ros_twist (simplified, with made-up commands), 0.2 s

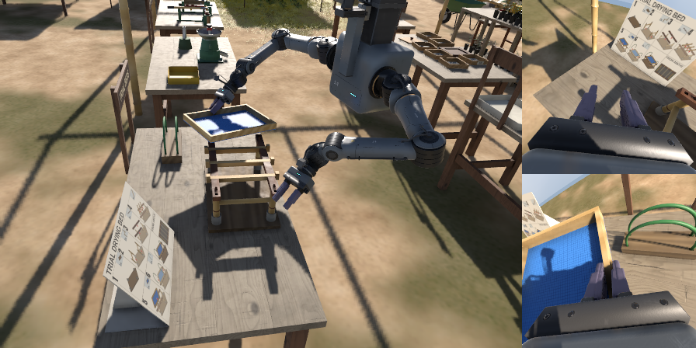R 581 -371 262, 74 26 -62, 18 -96 -19, 15. L 564 390 271, 76 27 -59, 34 -94 0, 42. Base. Camera 1061 1250 1079, -35 -74 -58, -92 39 6

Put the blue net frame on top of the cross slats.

right_twist: {linear: {x: 0.105, y: 0.209, z: 0.018}, angular: {x: 0.00, y: -0.02, z: 0.62}}
right_gripper: {position: 0.000}
left_twist: {linear: {x: 0.000, y: 0.000, z: 0.000}, angular: {x: 0.00, y: 0.00, z: 0.00}}
left_gripper: {position: 0.043}
cmd_vel: {linear: {x: 0.000, y: 0.000}, angular: {z: 0.00}}
